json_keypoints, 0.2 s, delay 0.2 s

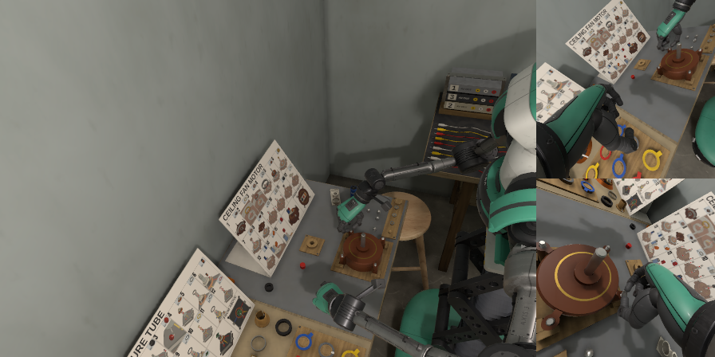R 464 -43 58, -2 0 -100, 71 71 -2, 3, tips 17 34 106, 18 58 108, 6 44 68, -10 41 61, -21 40 55. L 400 319 188, -11 -14 -98, -82 58 1, 31, tips 16 -15 107, 16 -78 108, 6 -44 75, -10 -40 66, -22 -39 59. Base. Camera 238 836 1235, 37 -62 -70, -91 -39 -13
{"right": {"points": [466.3, -42.3, 177.7, 456.1, -50.8, 57.9, 472.1, -34.9, 57.5], "thumb": [17.3, 33.6, 106.2], "index": [18.3, 58.3, 107.7], "middle": [6.4, 44.0, 68.2], "ring": [-9.6, 41.2, 60.9], "little": [-21.3, 40.4, 55.2]}, "left": {"points": [413.5, 336.0, 306.4, 379.5, 333.9, 188.6, 421.1, 304.6, 188.1], "thumb": [15.7, -15.1, 107.2], "index": [15.8, -78.5, 107.6], "middle": [6.5, -43.6, 74.6], "ring": [-9.9, -40.1, 66.1], "little": [-21.5, -38.9, 59.4]}, "base": [0.0, 0.0, 0.000]}

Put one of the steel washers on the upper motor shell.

{"right": {"points": [470.5, -41.9, 185.5, 461.2, -49.5, 65.7, 475.3, -35.4, 65.4], "thumb": [17.3, 34.7, 105.2], "index": [18.4, 56.8, 106.8], "middle": [6.3, 44.2, 68.4], "ring": [-9.6, 41.3, 60.7], "little": [-21.4, 40.1, 55.5]}, "left": {"points": [413.5, 336.1, 306.4, 379.3, 334.1, 188.5, 421.3, 304.4, 188.1], "thumb": [15.8, -15.2, 108.0], "index": [15.7, -78.3, 108.4], "middle": [5.7, -44.1, 74.6], "ring": [-10.0, -40.2, 65.7], "little": [-21.3, -38.9, 59.4]}}
